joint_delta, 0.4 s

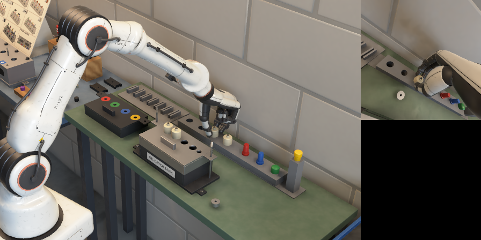R joints 14 29 100 1 16 -10, 728 -144 53, 0 0 -100, 98 -22 0, 20, tips 21 45 176, 35 87 178, 9 87 178, -14 59 81, -31 58 74. Torso joints 505. Base. Camera -577 -896 1059, 69 47 -54, 57 -82 2

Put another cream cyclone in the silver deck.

R502456507484543494485t501513496i498491497m499493497r499501498l500501498 B500500500
